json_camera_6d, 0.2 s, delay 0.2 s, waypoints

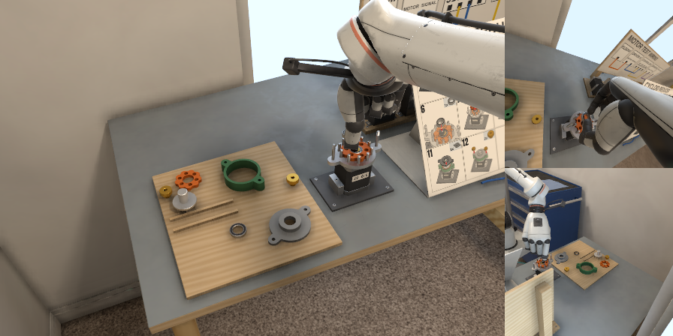R 187 -61 797, 6 73 68, 27 -67 69, 5, tips 25 47 155, 25 84 157, 9 63 90, -14 61 80, -32 59 73. Camera 635, -7 -74 -67
{"arm": {"position": [0.187, -0.061, 0.797], "rotation": [-0.961, -0.141, 0.239, 0.271, -0.668, 0.693], "gripper": 0.005, "thumb": [0.025, 0.047, 0.155], "index": [0.025, 0.084, 0.157], "middle": [0.009, 0.063, 0.090], "ring": [-0.014, 0.061, 0.080], "little": [-0.032, 0.059, 0.073]}}

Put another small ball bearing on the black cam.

{"arm": {"position": [0.198, -0.049, 0.808], "rotation": [-0.959, -0.139, 0.247, 0.274, -0.671, 0.689], "gripper": 0.000, "thumb": [0.025, 0.054, 0.152], "index": [0.027, 0.078, 0.155], "middle": [0.009, 0.064, 0.089], "ring": [-0.014, 0.061, 0.080], "little": [-0.031, 0.059, 0.073]}}
